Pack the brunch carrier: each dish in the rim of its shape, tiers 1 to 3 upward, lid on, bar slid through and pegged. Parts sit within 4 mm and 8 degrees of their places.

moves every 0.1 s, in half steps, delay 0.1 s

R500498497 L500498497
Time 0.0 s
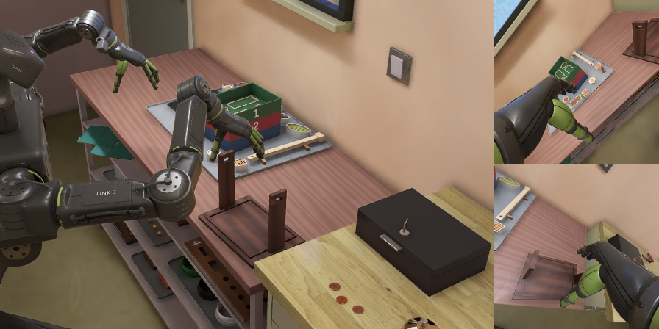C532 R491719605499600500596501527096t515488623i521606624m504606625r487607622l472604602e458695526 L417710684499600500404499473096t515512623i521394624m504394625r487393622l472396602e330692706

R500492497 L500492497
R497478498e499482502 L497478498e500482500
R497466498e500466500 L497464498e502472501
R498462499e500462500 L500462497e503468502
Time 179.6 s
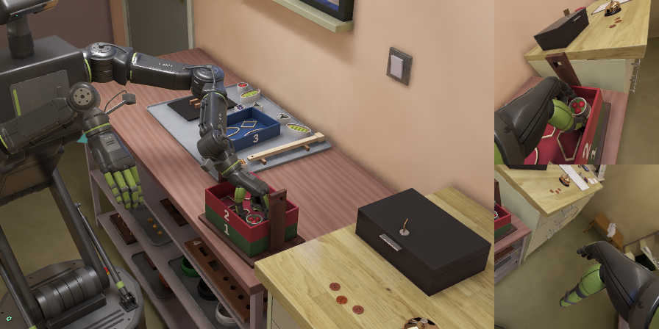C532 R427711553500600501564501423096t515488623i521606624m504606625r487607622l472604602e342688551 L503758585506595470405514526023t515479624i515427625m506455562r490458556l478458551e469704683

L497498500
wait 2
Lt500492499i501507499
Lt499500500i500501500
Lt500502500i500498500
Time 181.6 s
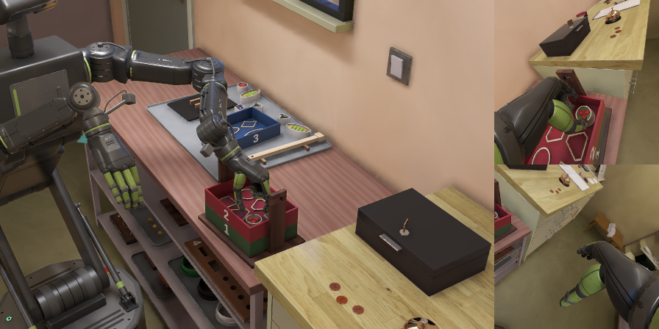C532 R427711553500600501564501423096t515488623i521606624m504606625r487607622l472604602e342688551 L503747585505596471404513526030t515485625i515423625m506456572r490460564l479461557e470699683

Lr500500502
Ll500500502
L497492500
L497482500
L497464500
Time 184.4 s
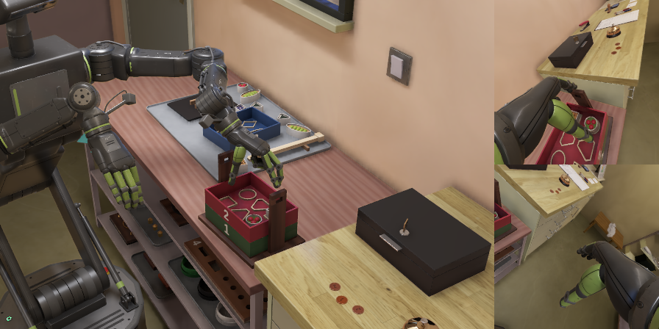C532 R427711553500600501564501423096t515488623i521606624m504606625r487607622l472604602e342688551 L503728585505596471404513526096t515511623i524396625m506396625r490460566l478461559e470691683

L506492546501492498500t500487500i500511500m500512500
L508492567503488500500t500488500i500511500m500512500
L510492584504486501500t500487500i500511500m500512500
L512492595504484501500t500494500i500510500m500506500
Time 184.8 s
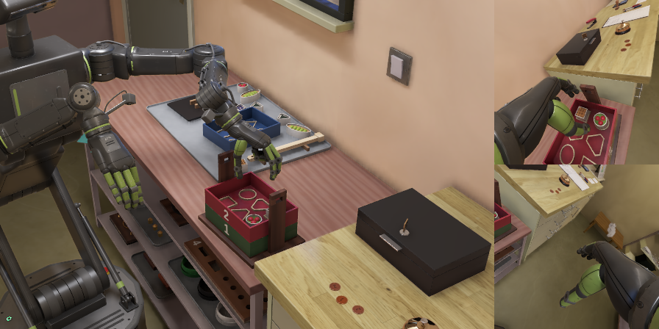C532 R427711553500600501564501423096t515488623i521606624m504606625r487607622l472604602e342688551 L505727595508596473403514520066t515494624i523412626m506413625r490460566l478461559e471691691

L515492602504482501500t500496500i500504500m500505500
L515492602507482500500t500497500i500504500m500504500
L513498601507482500500t500501500i500501500m500501500e488494568
L513504598504482501500t500495499i500504499m500502499r500500499
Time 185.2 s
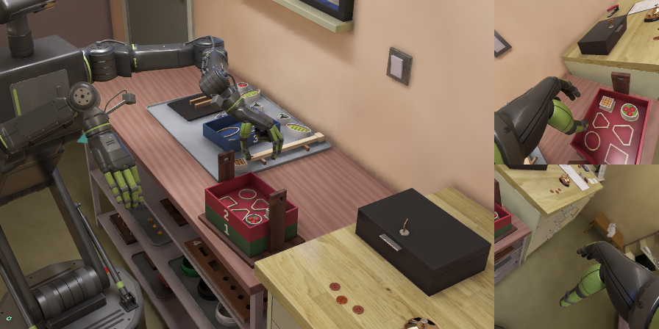C532 R427711554500600501564501423096t515488623i521606624m504606625r487607622l472604602e342688551 L508726617511597477401513508050t515486624i523421626m506421626r490460566l478461559e470691707

L513510598504484501500t500498500i500501500m500501500r500501500
L514518599506484502500t500495500i500503500m500503500r500500499
L515522598506482502500t500500501i500499500m500501500r500500501
L514524597506482502500t500501500
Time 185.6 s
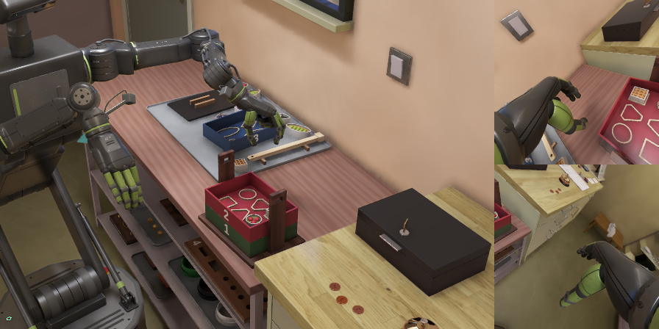C532 R427711553500600501564501423096t515488623i521606624m504606625r487607622l472604602e342688551 L512729640512598482401512496045t515483624i523423625m506423625r490460566l478461559e465691723

L514526597504484501500m500499500
L514526597504484501500
L513524598506482502500
L514524597506482502500
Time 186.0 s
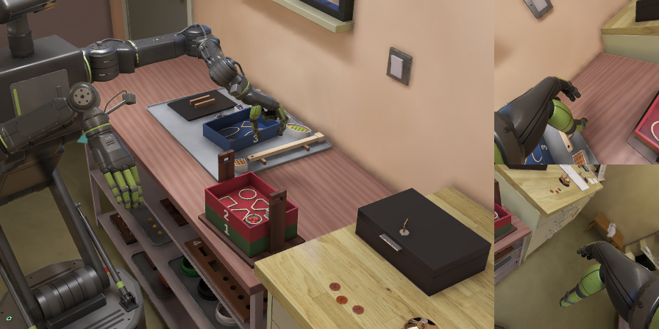C532 R427711553500600501564501423096t515488623i521606624m504606625r487607622l472604602e342688551 L515735662513598487402511483046t515484624i523423625m506423625r490460566l478461559e458693736

L514526597504484501500
L515526598504484501500
L515524598506484502500
L515524598505482504500e467504535
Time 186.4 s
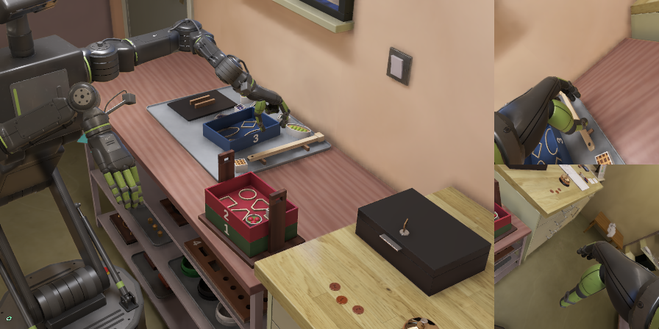C532 R427711553500600501564501423096t515488623i521606624m504606625r487607622l472604602e342688551 L519741684513599493405511471046t515484624i523423625m506423625r490460566l478461559e450693747

Re504504501 L514524597503482502500e468506531
L514524597504484501500
R497496500 L514522597504484501500
L514526599505482504500
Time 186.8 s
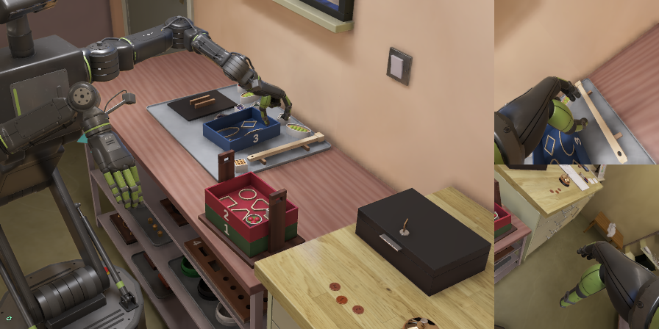C532 R427711553500600501564501423096t515488623i521606624m504606625r487607622l472604602e342688551 L522747706512599497409510459046t515484624i523423625m506423625r490460566l478461559e443693754

L515524598505482504500
L515526598503484502500
L514524597503484502500
L513524598504482501500
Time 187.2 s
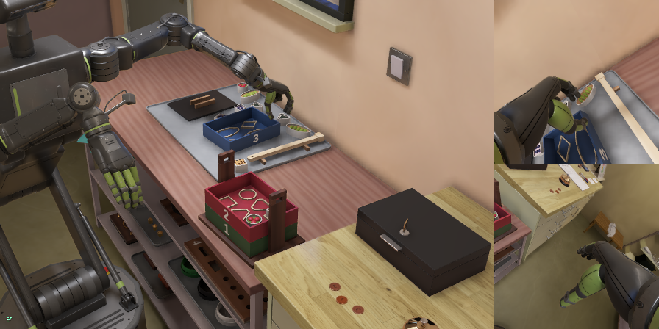C532 R427711553500600501564501423096t515488623i521606624m504606625r487607622l472604602e342688551 L526754728510600502415509448046t515484624i523423625m506423625r490460566l478461559e438692758

L513524591504484501500e502506501
L513522584503486502500e503508500
L509520566503488502500
L504518545502492501500
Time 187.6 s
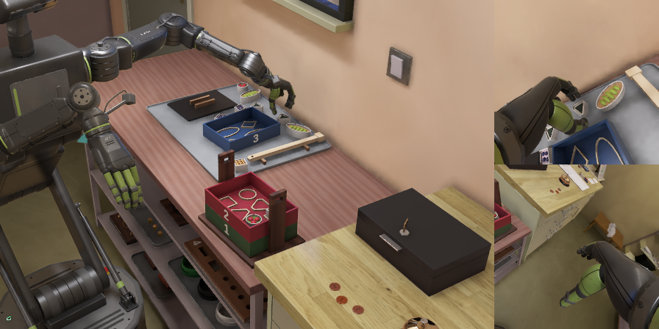C532 R427711553500600501564501423096t515488623i521606624m504606625r487607622l472604602e342688551 L529759749507600506422509438046t515484624i523423625m506423625r490460566l478461559e437692758

L501510523
L499504509
L499500502501498498500
hold
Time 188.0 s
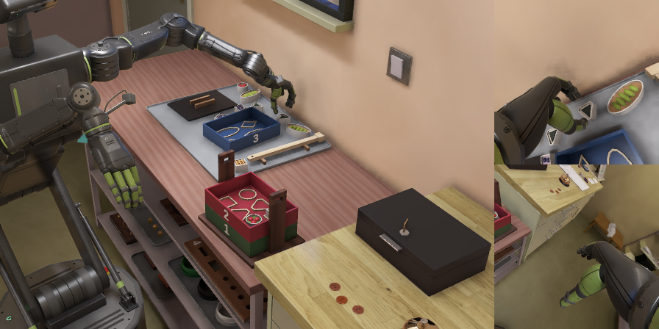C532 R427711553500600501564501423096t515488623i521606624m504606625r487607622l472604602e342688551 L530763755506600506424509436046t515484624i523423625m506423625r490460566l478461559e438692758

hold
hold
hold
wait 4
L497504500
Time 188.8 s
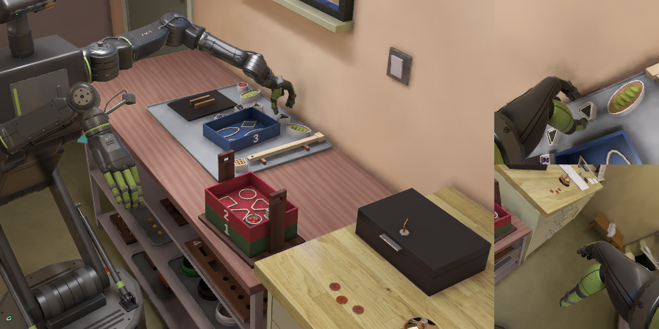C532 R427711553500600501564501423096t515488623i521606624m504606625r487607622l472604602e342688551 L530763755507600507425510435046t515484624i523423625m506423625r490460566l478461559e438692758

L498514499
L497524498
L497530498500500503500
L497532500
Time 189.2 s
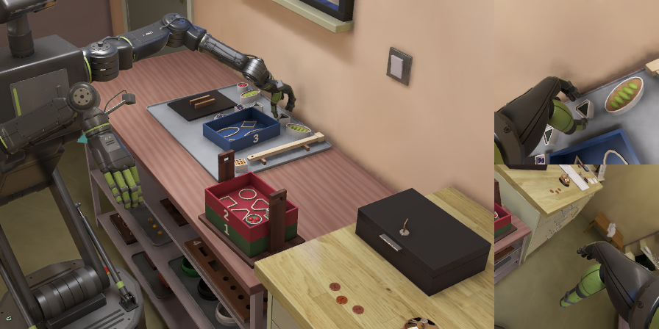C532 R427711553500600501564501423096t515488623i521606624m504606625r487607622l472604602e342688551 L530767755506600507425509435046t515484624i523423625m506423625r490460566l478461559e439692757

L497528500500500500500
L497518500
L497508500
hold
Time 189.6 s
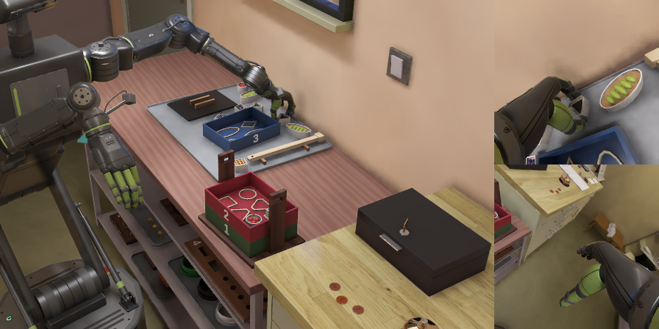C532 R427711553500600501564501423096t515488623i521606624m504606625r487607622l472604602e342688551 L530773755505600507424509435046t515484624i523423625m506423625r490460566l478461559e442693755

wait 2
Lt500495500i500504500m500505500
hold
Lt500495500i500504500m500505500
Lt500499500i500504500m500501500
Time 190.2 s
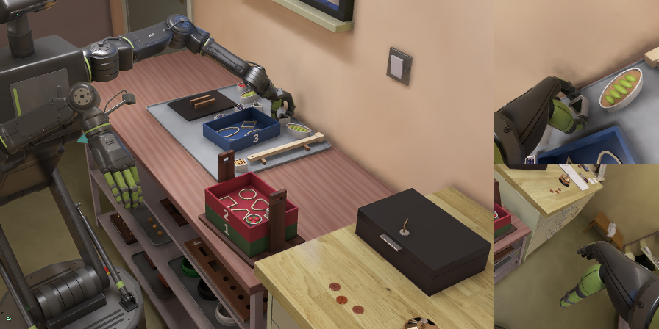C532 R427711553500600501564501423096t515488623i521606624m504606625r487607622l472604602e342688551 L530773755505600507424509435040t515481624i523425625m506426625r490460566l478461559e442693755

Lt500501500i500504500
Lt500495499i500501500m500503499r500500499
Lt501489498i500503499m500505498r500500497l501499498
Lt501484497i500504499m500507498
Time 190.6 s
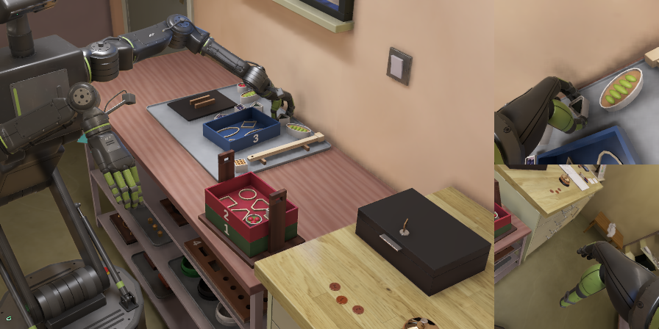C532 R427711553500600501564501423096t515488623i521606624m504606625r487607622l472604602e342688551 L530773755505600507424509435039t515482624i524428625m506427625r490460566l478461559e442693755

Li499506499r500500497l501499497
Lm500507498r500500497
Li499507499r500500497l500500498
Lr500500497l500500498
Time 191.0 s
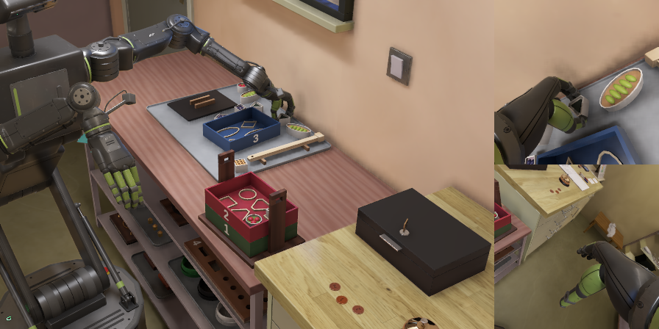C532 R427711553500600501564501423096t515488623i521606624m504606625r487607622l472604602e342688551 L530773755505600507424509435037t515479624i523427625m506427625r490460562l479460556e442693755

Lr500500497l500500498
L498492499
L497480498i500506499r500499497l500499498
L494462491500502500500
L493446480500506500500
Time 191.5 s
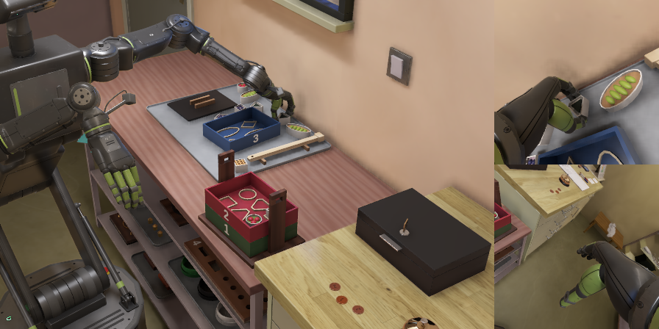C532 R427711553500600501564501423096t515488623i521606624m504606625r487607622l472604602e342688551 L530772755505600507424509435037t515480624i523428625m506428625r490460559l479460553e441693755

L488436462498508499500r499499499l500499498
L482430443500512500500
L480436426500516500500e489504509
L476446414500518500500i499506499r500499499
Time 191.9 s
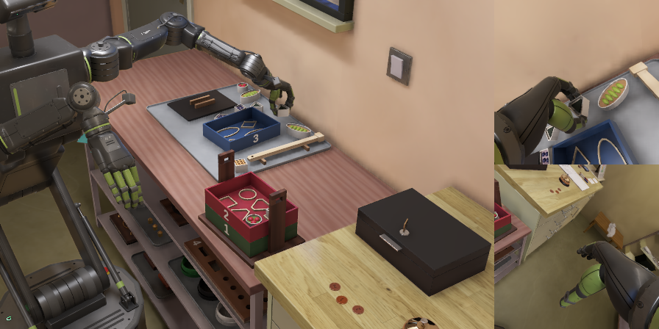C532 R427711553500600501564501423096t515488623i521606624m504606625r487607622l472604602e342688551 L528759747506600506421509440037t515480624i524428625m506428625r490458557l478458551e437691758

L475456408500520500500
L473466404500520500500
L473470401500520500500
L473470401499522502500
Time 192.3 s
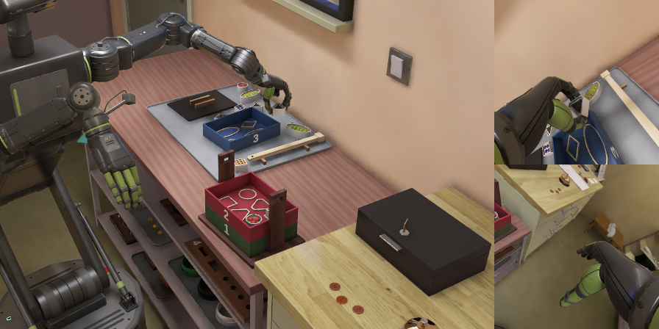C532 R427711553500600501564501423096t515488623i521606624m504606625r487607622l472604602e342688551 L523750726507600506413509452037t515480624i524428625m506428625r490458556l478458551e437692758

L473468401499522502500
L473468401500522500500
L472470403500520500500
L472470403499520502500
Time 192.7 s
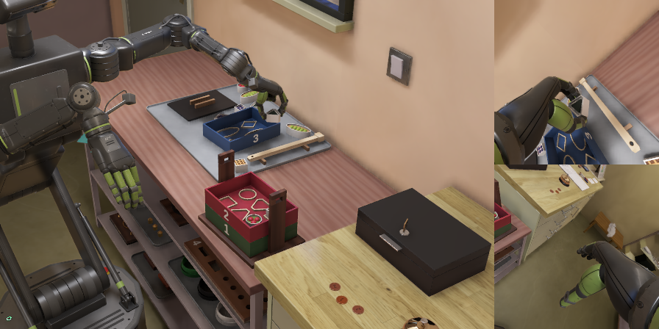C532 R427711553500600501564501423096t515488623i521606624m504606625r487607622l472604602e342688551 L518743704508600504406509467037t515480624i524428625m506428625r490458556l478458551e443692754

L473470401499522502500
L475470402500522500500
L475468402498520499500
L473468401497520500500
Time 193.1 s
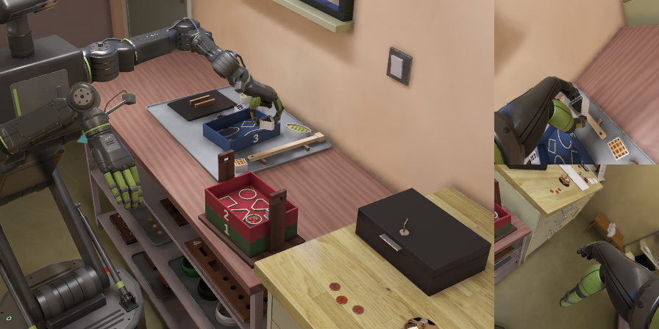C532 R427711553500600501564501423096t515488623i521606624m504606625r487607622l472604602e342688551 L513738682507600503402508483037t515480624i524428625m506428625r490458556l478458551e451692746

L472470403499522502500
L472470403500522500500
Re503500502 L473468401500522500500e538492434
Re500492500 L473468401500520500500e533488428
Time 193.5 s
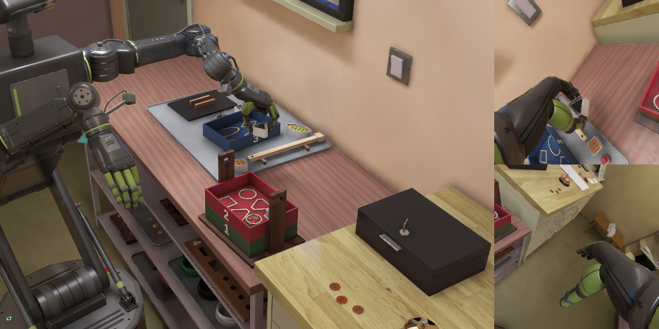C532 R427711553500600501564501423096t515488623i521606624m504606625r487607622l472604602e342688551 L508731660508600501400508499037t515480624i524428625m506428625r490458556l478458551e460693733

L473470401500520500500e531488426
L473472404500522500500e527492426
L472480406498522499500e521492426
L473496408498520499500e517498429
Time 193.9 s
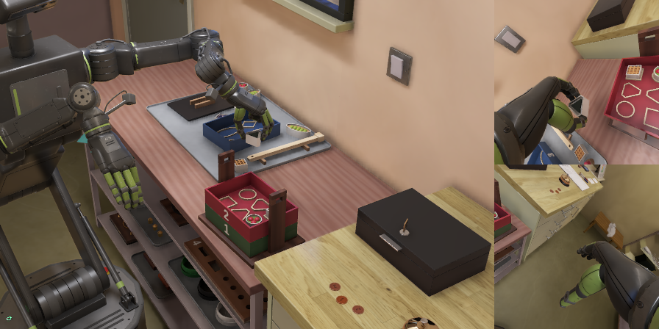C532 R427711553500600501564501423096t515488623i521606624m504606625r487607622l472604602e341687551 L502725638507600500401507515037t515480624i524428625m506428625r490458556l478458551e467690717

L476516411500518500500e514502433
L475538415500518500500
L477552419498518499500
L478562422497516500500
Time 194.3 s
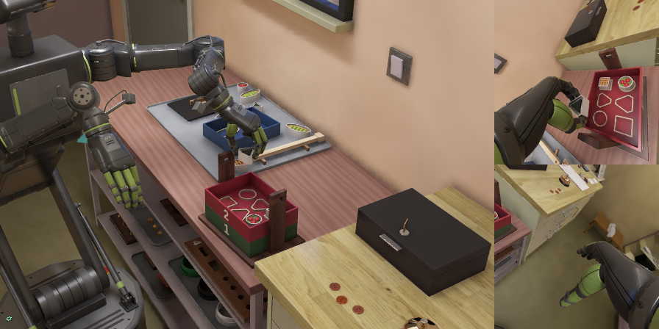C532 R427711553500600501564501423096t515488623i521606624m504606625r487607622l472604602e341687551 L497729618507600500405507529037t515480624i524428625m506428625r490458556l478458551e470691702

L479564430497516500500
L481566441500514500500
L486560458500510500500
L492548474e498518476
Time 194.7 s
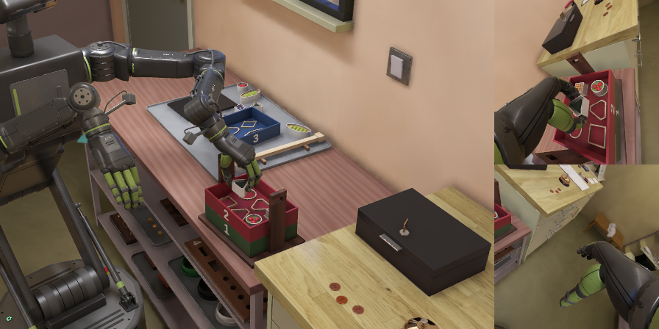C532 R427711553500600501564501423096t515488623i521606624m504606625r487607622l472604602e341687551 L493744602506600498409507541037t515480624i524428625m506428625r490458556l478458551e471697690

L495532489498502499500e498510489
L497516498e500504497
L496504499
hold
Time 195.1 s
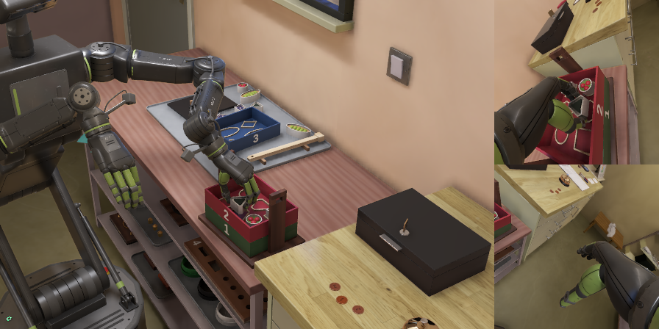C532 R427711553500600501564501423096t515488623i521606624m504606625r487607622l472604602e341687551 L493752598507600498410507543037t515480624i524428625m506428625r490458556l478458551e470699687

L497496500
hold
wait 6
L497502500
L499508502
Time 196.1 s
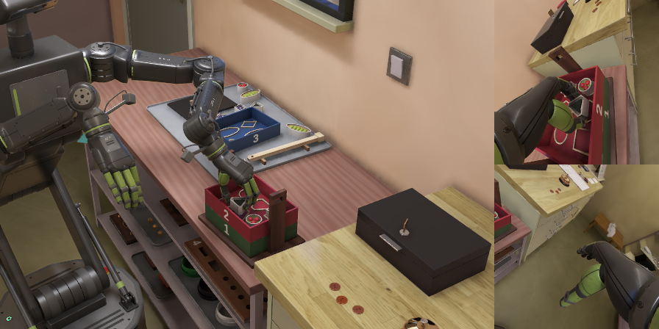C532 R427711553500600501564501423096t515488623i521606624m504606625r487607622l472604602e342687551 L493753598507600498410507543037t515480624i524428625m506428625r490458556l478458551e470699687

L498514503
L498514503t502486498m499507499r500499500
L497512500
L498508499
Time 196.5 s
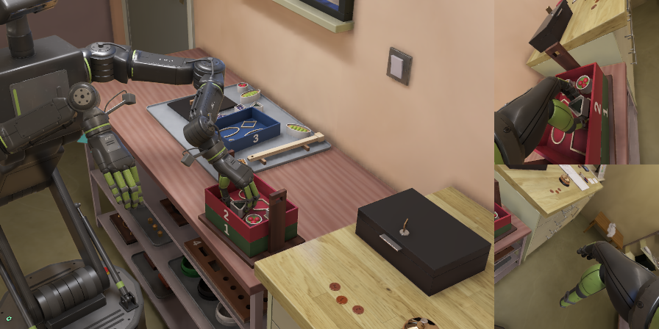C532 R427711553500600501564501423096t515488623i521606624m504606625r487607622l472604602e342687551 L493756599507600498410507543037t515480624i524428625m506428625r490457556l478458551e470701688

L497506500
L497504500
hold
hold
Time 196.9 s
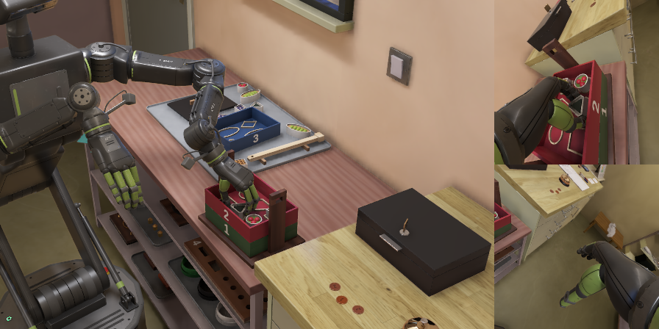C532 R427711553500600501564501423096t515488623i521606624m504606625r487607622l472604602e342687551 L493758599507600498410507543037t516480624i523427625m506428626r490457556l478458551e470702687

Lt500493499i500504499m500503499
Lt500501500i500501500m500501500
Lt500502500i500498500m500498500
Lt500504500i500495500m500496500
Lt500504500i500495500m500495500
Li500497500
Lt500501500m500497500r500502503l500502504
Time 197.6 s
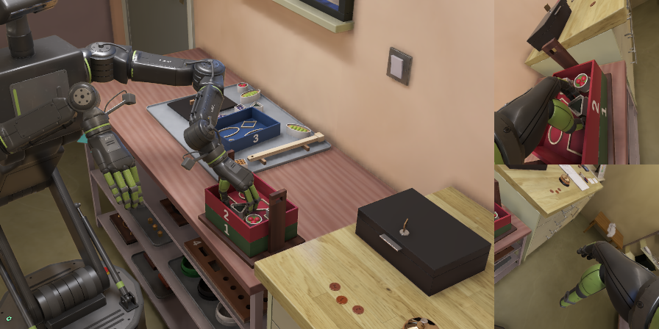C532 R427711553500600501564501423096t515488623i521606624m504606625r487607622l472604602e342687551 L493758599507600498410507543045t516484625i524423625m506424626r490457556l478458551e470702687

Lt499500500m500499500r500501503l500501503
L497492500r500502507l501502506
L497486500r500500504l500501503
L497474500r500500504l500500503
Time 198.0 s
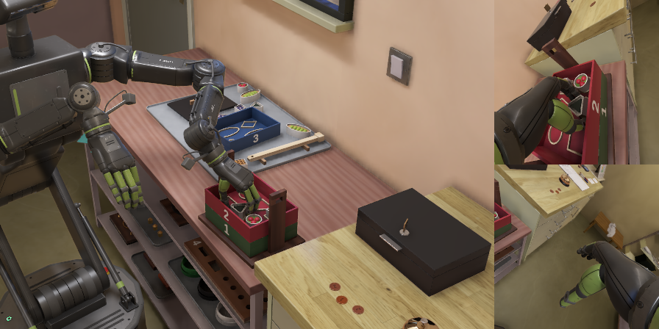C532 R427711553500600501564501423096t515488623i521606624m504606625r487607622l472604602e342687551 L493758599507600498410507543048t516485625i524422625m506422626r490458560l478460554e470702687

L497456500r500500502l500500502
L497450500m501500500r500500502
L497458500r500500502l501500502
L497474500r500500502
